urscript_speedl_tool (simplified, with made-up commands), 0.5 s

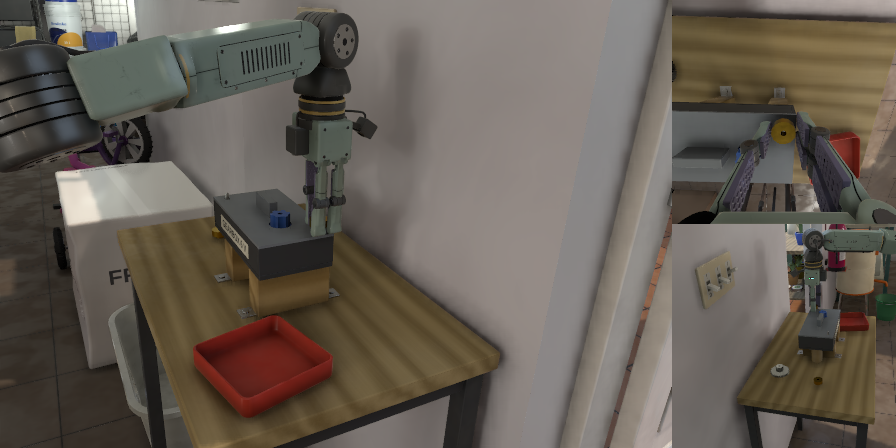R -15 292 741, 0 100 0, 48 0 -87, 31. Camera 1214, 1 38 93, 100 -3 0

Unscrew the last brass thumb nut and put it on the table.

speedl(in_tool([0.000, 0.000, 0.000, 0.00, 0.00, 0.00]), a=5)
rq_move(209)
